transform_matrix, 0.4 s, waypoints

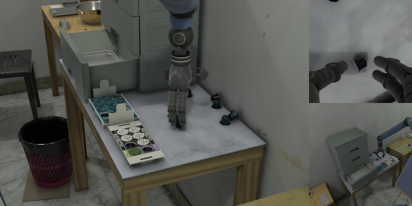R 790 -300 33, -1 -5 -100, -60 -80 4, 49, tips 0 -36 177, 15 35 178, -15 35 178. Base. Camera 224 -1342 695, 37 81 -46, 91 -42 0
matrix: 0.799 -0.601 -0.008 0.790 -0.600 -0.798 -0.046 -0.300 0.021 0.041 -0.999 0.033; gripper: 0.049; thumb: 0.000 -0.036 0.177; index: 0.015 0.035 0.178; middle: -0.015 0.035 0.178
base: 0.000 0.000 0.000

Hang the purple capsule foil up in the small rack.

matrix: 0.240 -0.970 -0.044 0.791 -0.949 -0.225 -0.220 -0.299 0.204 0.095 -0.974 0.049; thumb: 0.000 -0.037 0.177; index: 0.015 0.036 0.178; middle: -0.015 0.036 0.178
